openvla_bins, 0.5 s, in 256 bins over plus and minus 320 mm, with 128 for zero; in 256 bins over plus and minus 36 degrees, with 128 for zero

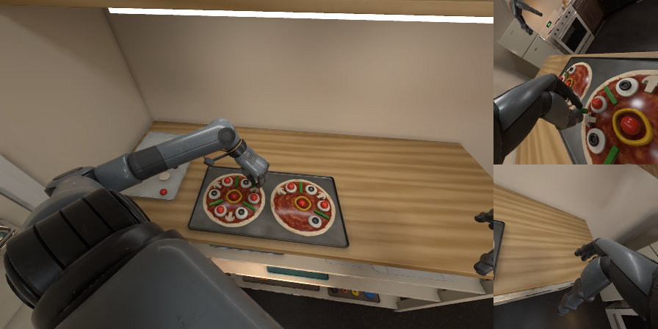R 446 145 352, 0 67 74, 71 -52 48, 96, tips 17 -13 122, 29 106 123, 6 107 125, -18 107 121. L 33 63 658, 14 59 80, -86 -33 39, 0, tips 16 -34 123, 24 -56 125, 6 -44 66, -13 -41 59. Base. Head 38 48. Camera 1452, 0 -67 -74

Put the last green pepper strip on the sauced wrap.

128 128 128 128 128 128 255 128 128 128 128 128 128 128 128 128 128 128 128 158 150 112 127 155 161 0 128 128 128 128 128 128 128 128 128 128 128 128 128 128 128 128 128
